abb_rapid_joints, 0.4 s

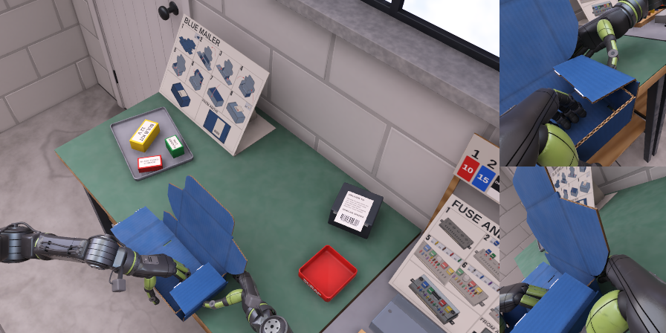R joints 37 21 -17 64 95 -80 0, 523 -97 912, -48 78 -39, 86 50 -6, 96, tips 16 -9 122, 21 107 124, 4 106 125, -12 107 122, -28 103 103. L joints 30 24 -51 114 24 -67 49, 436 -22 869, -1 -36 -93, -94 32 -11, 66, tips 14 -4 124, 21 -86 126, 4 -85 125, -11 -80 121, -27 -83 110. Torso joints 434. Base. Camera 236 -542 2012, 43 47 -77, 74 -67 0
T_ROB_R: MoveAbsJ [37.1,20.7,-17.1,64.0,94.5,-79.8,-0.5], vmax, fine, tool0;
T_ROB_R: g_MoveTo 96.0;
T_ROB_R: Set_thumb [15.5,-8.8,122.5];
T_ROB_R: Set_index [21.4,106.6,123.8];
T_ROB_R: Set_middle [4.2,106.1,125.4];
T_ROB_R: Set_ring [-12.5,107.0,121.6];
T_ROB_R: Set_little [-27.9,102.9,103.0];
T_ROB_L: MoveAbsJ [30.0,23.5,-51.2,114.5,24.3,-67.2,48.7], vmax, fine, tool0;
T_ROB_L: g_MoveTo 66.1;
T_ROB_L: Set_thumb [14.1,-3.9,124.0];
T_ROB_L: Set_index [20.9,-85.5,125.7];
T_ROB_L: Set_middle [4.4,-84.6,125.1];
T_ROB_L: Set_ring [-11.3,-80.0,120.7];
T_ROB_L: Set_little [-27.4,-82.5,109.5];
Set_torso [433.9];
Set_base [0.0,0.0,0.0];

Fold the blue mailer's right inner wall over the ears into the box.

T_ROB_R: MoveAbsJ [36.4,20.9,-16.9,65.1,94.4,-79.3,0.2], vmax, fine, tool0;
T_ROB_R: g_MoveTo 93.2;
T_ROB_R: Set_thumb [16.5,-5.8,123.5];
T_ROB_R: Set_index [20.4,100.3,125.9];
T_ROB_R: Set_middle [4.2,104.1,125.4];
T_ROB_R: Set_ring [-12.5,104.0,121.6];
T_ROB_R: Set_little [-27.9,101.9,103.1];
T_ROB_L: MoveAbsJ [29.8,23.0,-51.6,113.1,24.1,-67.2,48.8], vmax, fine, tool0;
T_ROB_L: g_MoveTo 64.4;
T_ROB_L: Set_thumb [15.2,-6.1,123.9];
T_ROB_L: Set_index [20.8,-84.9,125.7];
T_ROB_L: Set_middle [4.4,-84.3,125.2];
T_ROB_L: Set_ring [-12.7,-79.6,121.3];
T_ROB_L: Set_little [-27.4,-82.4,109.5];
